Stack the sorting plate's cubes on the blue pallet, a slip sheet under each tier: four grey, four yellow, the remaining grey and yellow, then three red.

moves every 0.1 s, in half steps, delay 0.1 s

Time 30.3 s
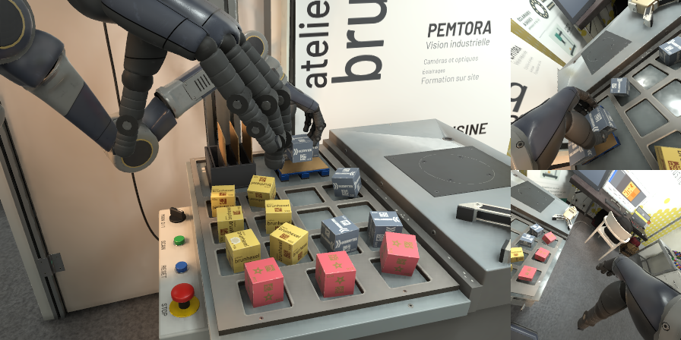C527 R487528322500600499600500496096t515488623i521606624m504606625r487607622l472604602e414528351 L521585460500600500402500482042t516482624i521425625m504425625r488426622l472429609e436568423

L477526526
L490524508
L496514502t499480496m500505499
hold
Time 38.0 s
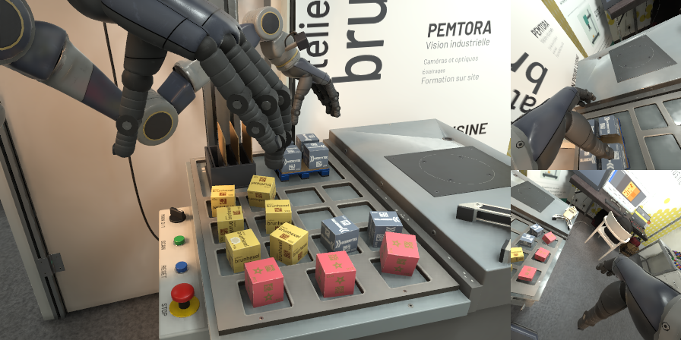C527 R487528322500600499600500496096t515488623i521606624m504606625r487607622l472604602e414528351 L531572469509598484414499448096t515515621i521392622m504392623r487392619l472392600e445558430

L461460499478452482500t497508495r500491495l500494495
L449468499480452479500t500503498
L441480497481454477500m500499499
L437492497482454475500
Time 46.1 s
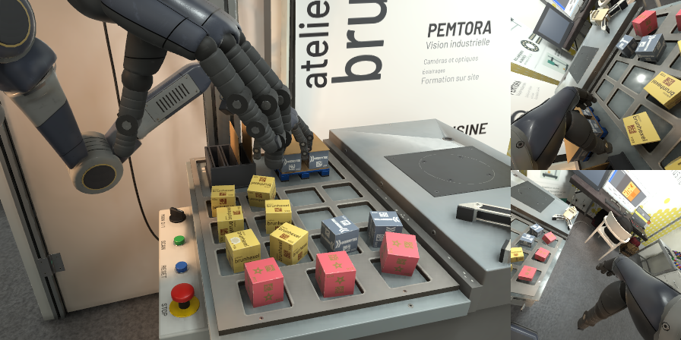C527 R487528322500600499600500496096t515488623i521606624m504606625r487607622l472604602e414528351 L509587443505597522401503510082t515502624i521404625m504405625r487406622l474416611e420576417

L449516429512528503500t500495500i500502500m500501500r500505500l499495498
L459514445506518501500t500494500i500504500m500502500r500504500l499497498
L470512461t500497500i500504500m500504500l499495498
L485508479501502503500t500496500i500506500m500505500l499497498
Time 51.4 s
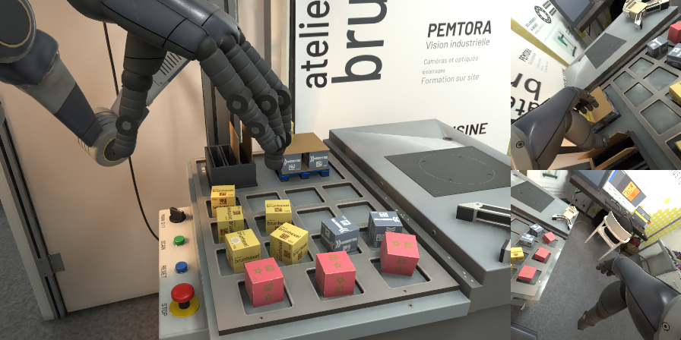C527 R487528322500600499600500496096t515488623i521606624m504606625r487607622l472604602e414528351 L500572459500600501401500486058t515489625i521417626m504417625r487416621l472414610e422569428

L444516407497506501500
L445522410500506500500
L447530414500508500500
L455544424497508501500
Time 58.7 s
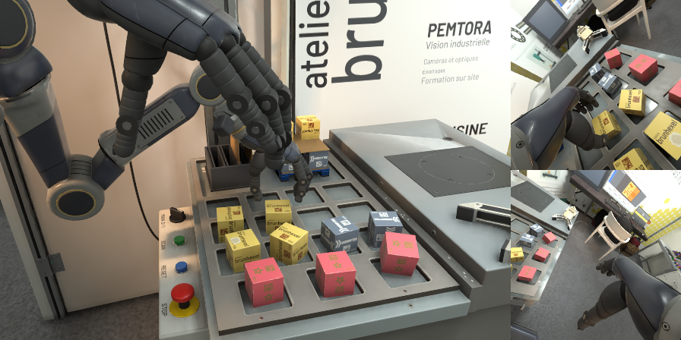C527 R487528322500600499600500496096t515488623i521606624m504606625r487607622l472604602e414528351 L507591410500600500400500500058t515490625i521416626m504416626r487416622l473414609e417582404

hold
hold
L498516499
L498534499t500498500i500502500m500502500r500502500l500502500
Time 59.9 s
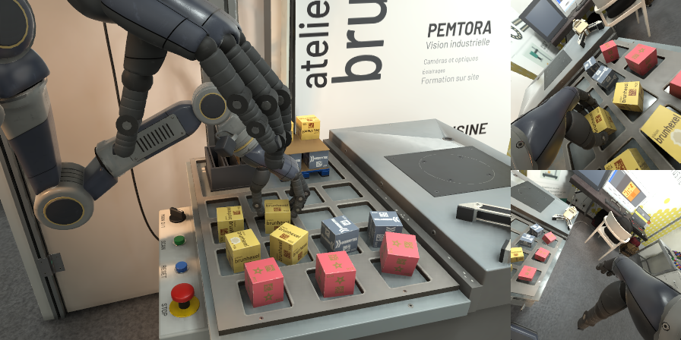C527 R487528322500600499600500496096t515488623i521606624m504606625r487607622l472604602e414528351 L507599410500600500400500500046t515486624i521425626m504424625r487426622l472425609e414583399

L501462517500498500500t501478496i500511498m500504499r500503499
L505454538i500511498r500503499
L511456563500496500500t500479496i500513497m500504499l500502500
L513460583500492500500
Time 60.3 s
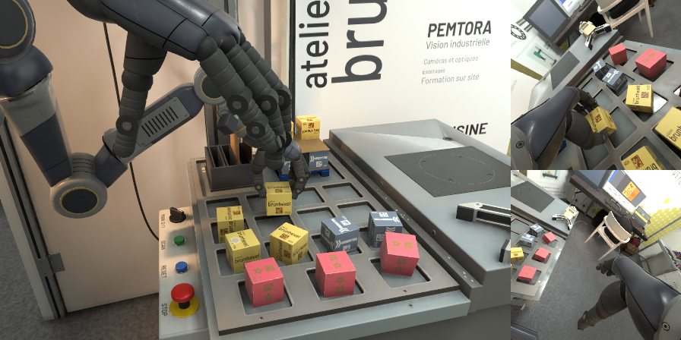C527 R487528322500600499600500496096t515488623i521606624m504606625r487607622l472604602e414528351 L508591416500600500400500498042t516483624i521426626m504425625r487426622l472428609e418581405

L513462590500490500500r501503499e525470562
L515462591500490500500e524466561
L514464593500488500500e523466554
L514466593501488498500e524464550
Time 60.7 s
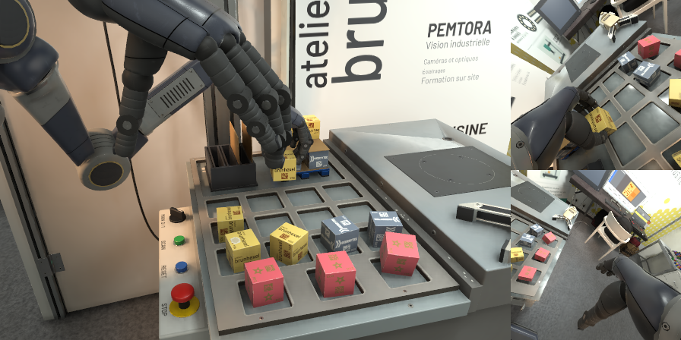C527 R487528322500600499600500496096t515488623i521606624m504606625r487607622l472604602e414528351 L512583437499600500400499491042t515483624i521426625m504426625r488426622l472429609e424575418

L514468593501490498500e522462548
L513470590501490498500
L511476579
L508486563
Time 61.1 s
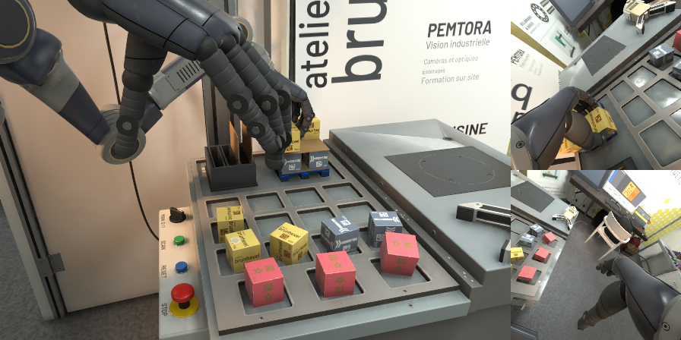C527 R487528322500600499600500496096t515488623i521606624m504606625r487607622l472604602e414528351 L516577457500600500401500483042t515483624i521426625m504426624r488426622l472429609e429567429

L505504538500498500500
L501516514
L499512502
L498504499503500499500
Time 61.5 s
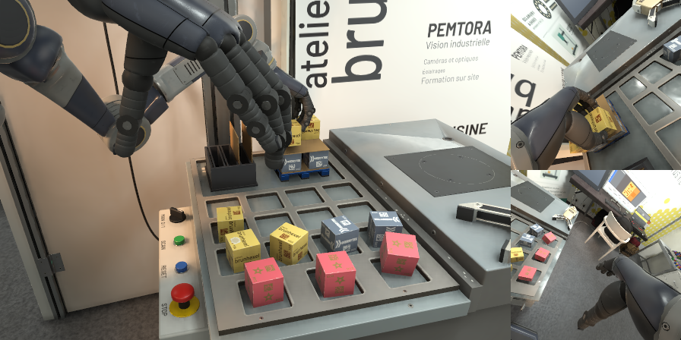C527 R487528322500600499600500496096t515488623i521606624m504606625r487607622l472604602e414528351 L517578465500600499402500482042t515483624i521426625m504426624r488426622l472429609e431563432

hold
hold
L499508495503500502500t500489499i500506499m500502500r500501500
L500516493510500503500t500499500i500501500m500501500r500501500
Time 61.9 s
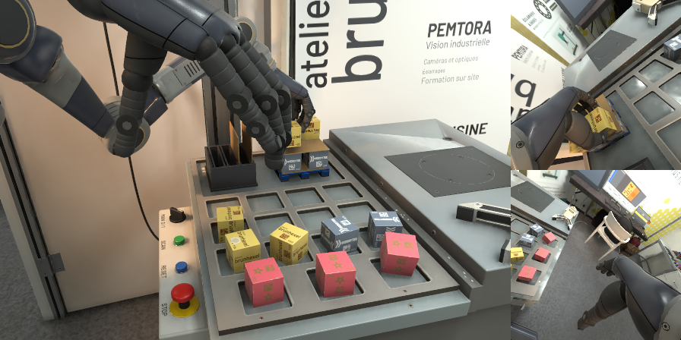C527 R487528322500600499600500496096t515488623i521606624m504606625r487607622l472604602e414528351 L517579465500600501402500482042t515483624i521426625m504426625r488426622l472429609e431564432

L500514496t500501500i500499500m500498500r500498500l500498500
Lt500502500i500497500m500497500r500497500l500497500
L498500499t500503500i500496500m500496500r500496500l500495500
L498494499t500504500i500493500m500495500r500493500l500491500
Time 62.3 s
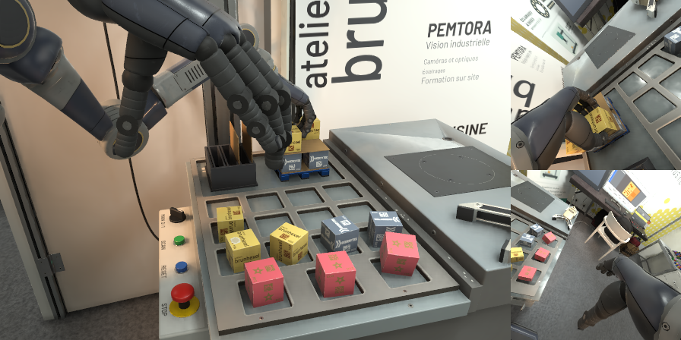C527 R487528322500600499600500496096t515488623i521606624m504606625r487607622l472604602e414528351 L517581465498600504402499482048t515486624i521424626m504423625r488424622l472427609e430565431

L498474496t500502500i500495500l501492500
L493456489t500502500i500496500m500496500r500495500l500492500
L477466458l500496500
L459484426l500496500
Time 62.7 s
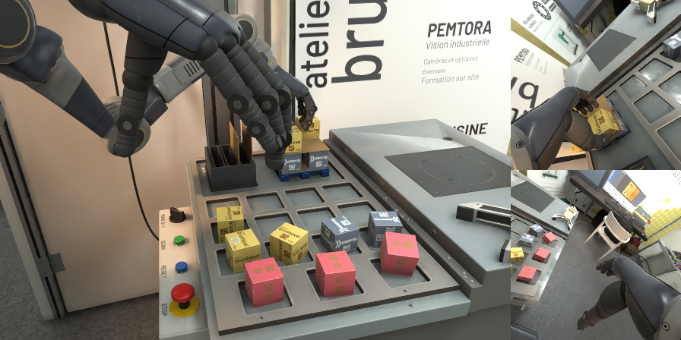C527 R487528322500600499600500496096t515488623i521606624m504606625r487607622l472604602e414528351 L516576463498600505402499482056t515489624i521418626m504418625r488417622l473417609e431564432

L451500412497502501500l500498500e465538465
L450510409497504501500
L449514406497504501500
L449516406497504501500
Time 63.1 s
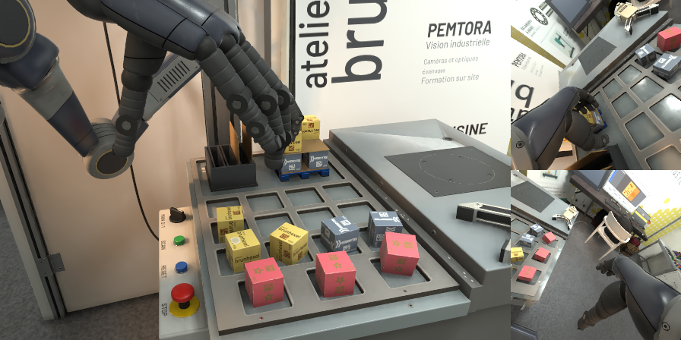C527 R487528322500600499600500496096t515488623i521606624m504606625r487607622l472604602e414528351 L506576443499600504401500484058t515490624i521417626m504417625r488416622l472414609e424572424

L450516409497504501500
L450516409496504500500
L448518408
L450520409497504501500
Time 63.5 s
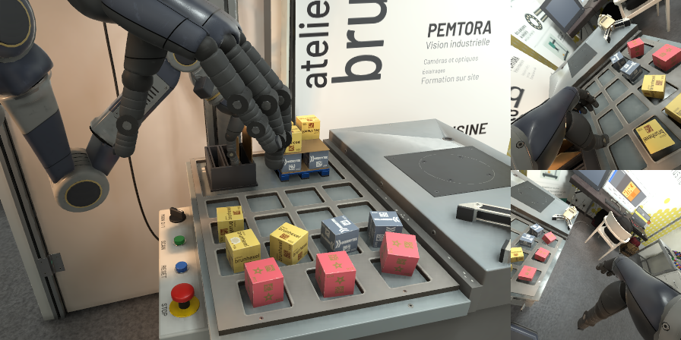C527 R487528322500600499600500496096t515488623i521606624m504606625r487607622l472604602e414528351 L495580423500600501401500487058t515490624i521417626m504417625r488416622l472414609e416580408

L455528416
L460536427
L473538451500502500500
L487536476
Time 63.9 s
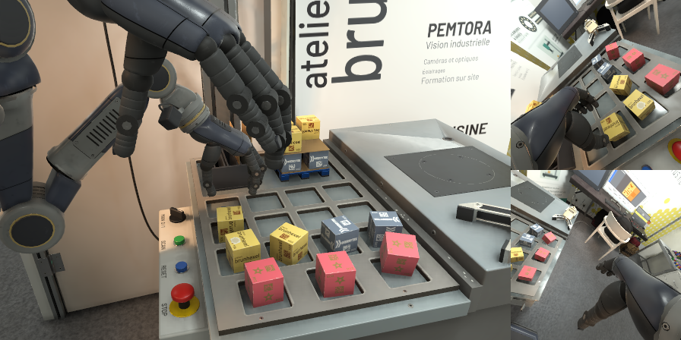C527 R487528322500600499600500496096t515488623i521606624m504606625r487607622l472604602e414528351 L486587406500600500401500488058t515490624i521417626m504417625r488416622l472414609e407585385

L494522491
hold
hold
hold
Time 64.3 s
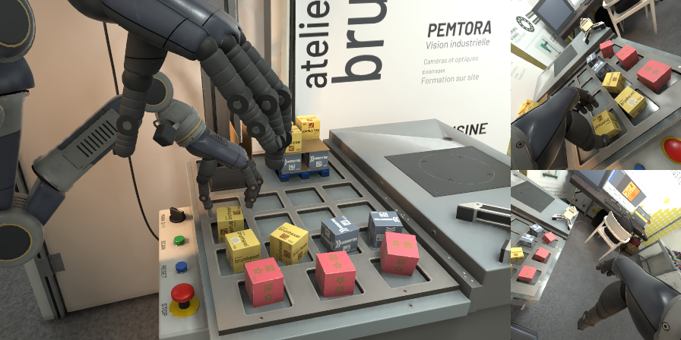C527 R487528322500600499600500496096t515488623i521606624m504606625r487607622l472604602e414528351 L485591405500600501401500489058t515490624i521417626m504417625r488416622l472414609e403584375

L498518496
L498536496498498499500t500499500r500502500l500502500
L498536499t500494500i500503500m500501501
L500526500500500500500t500496500m500503501r500503500l500503500e497496475
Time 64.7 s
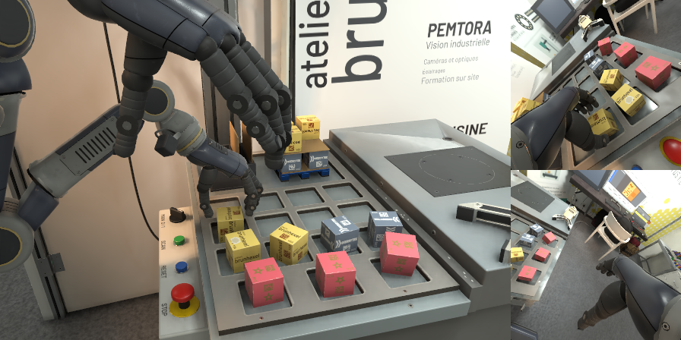C527 R487528322500600499600500496096t515488623i521606624m504606625r487607622l472604602e414528351 L485596404500600500401500488057t515489624i521417626m504417625r488417622l472415609e401583371

L498516499t500495500i500506500m500510500r500505500l500505500
L498508499t500496500i500505500m500505500r500505500
Lt500496500i500505500m500506500r500505500l500504500
L499496497t500498500i500501500m500501500r500507500l500507500
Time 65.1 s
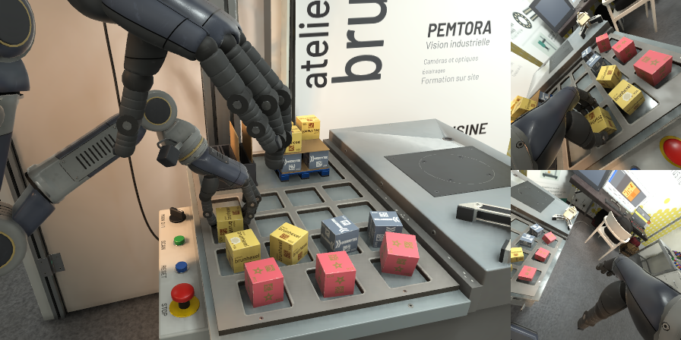C527 R487528322500600499600500496096t515488623i521606624m504606625r487607622l472604602e414528351 L485600404500600500401500488046t515484625i521423626m504424625r488423622l472420609e401583367

L499484497t500490499i500505499m500503499
L500470500t501482497i499508499m500504499r500503499
L505452510t501479496i499509499m500505499r500503499
L516440524t501479495i500511498m500507498l500502500
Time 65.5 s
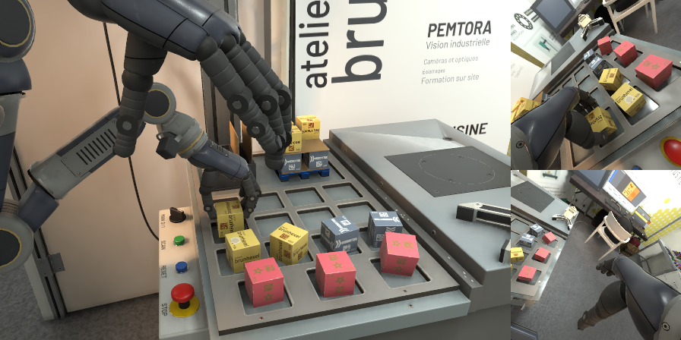C527 R487528322500600499600500496096t515488623i521606624m504606625r487607622l472604602e414528351 L485595405500600500401500488043t516482624i521424625m504425625r487426622l472427609e402583370

L531438542t500480496i500512498m500508498l500503500
L545444560500498500500i500513498l500502500
L554452570i500512498
L558458575500498500500
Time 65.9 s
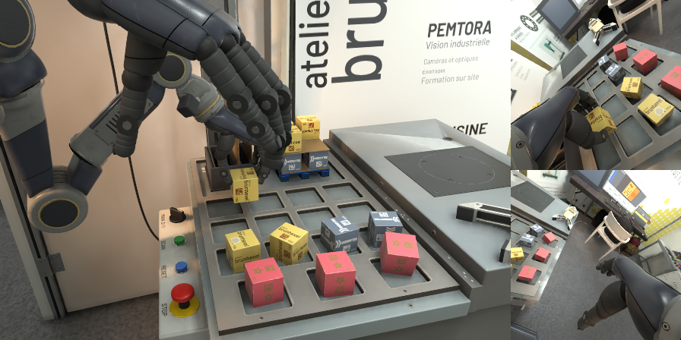C527 R487528322500600499600500496096t515488623i521606624m504606625r487607622l472604602e414528351 L493582416500600500401500488042t516482624i521425626m504426625r487426622l472429609e411584397

L558460577
L557462576501498498500t499482496i500510498m500506499e544454583
L557462576499496497500
L556462578t499483497
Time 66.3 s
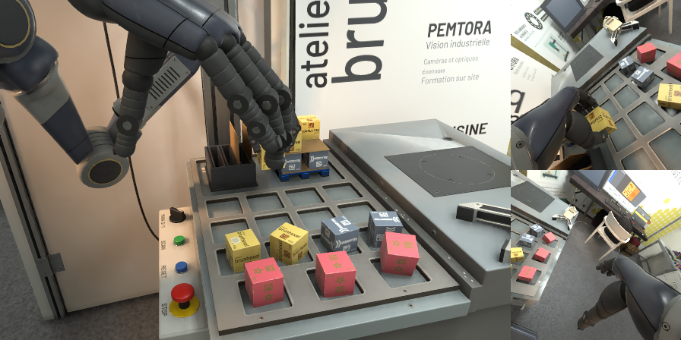C527 R487528322500600499600500496096t515488623i521606624m504606625r487607622l472604602e414528351 L507574433499600500401499486042t516482624i521425625m504426625r487426622l472429609e423574420

L557464576501498498500i499509499
L558464577
L558464577501496498500t499483497r501502500
L557470576t499484497
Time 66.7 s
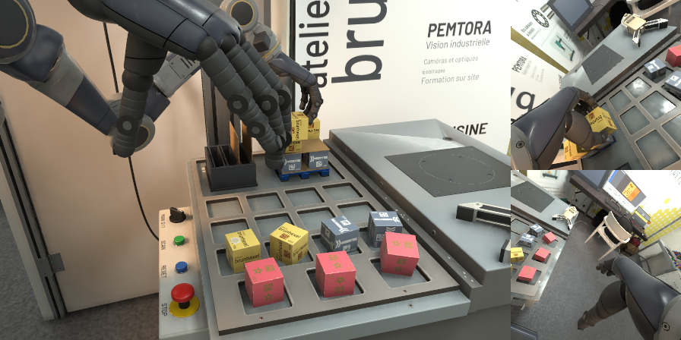C527 R487528322500600499600500496096t515488623i521606624m504606625r487607622l472604602e414528351 L520566451499600499401499484042t515483624i521425626m504426625r487426622l472429609e434562432

L553494574i500508498
L550522568503498499500t499485498m501505499
L533550546
L514562523t500484497r500503499e496510495
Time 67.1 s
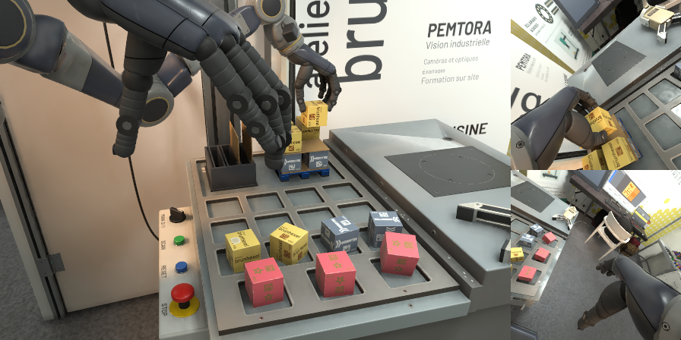C527 R487528322500600499600500496096t515488623i521606624m504606625r487607622l472604602e414528351 L532567466499600499402499483042t514483624i521425625m504426626r488426622l472429609e443551437

L503556507t501482497i500508499m500506499
L497538501
L497520498r500502500
Lt500483497
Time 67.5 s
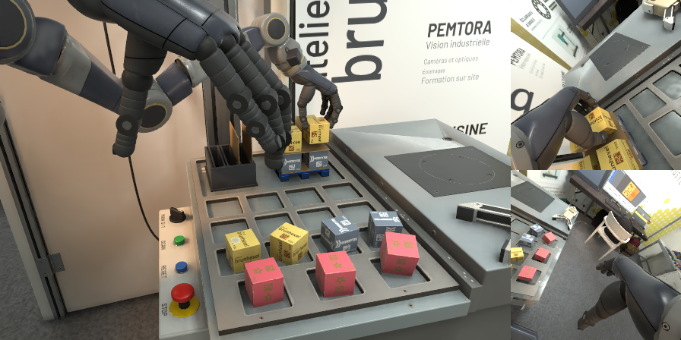C527 R487528322500600499600500496096t515488623i521606624m504606625r487607622l472604602e414528351 L534578468500600499402499483042t515483625i521425625m504426626r488426622l472429609e442553436

hold
hold
L499508497501500503500t500492499i500504499m500503499r500501500
L500516496t501500500i500500501m500501500r500500499
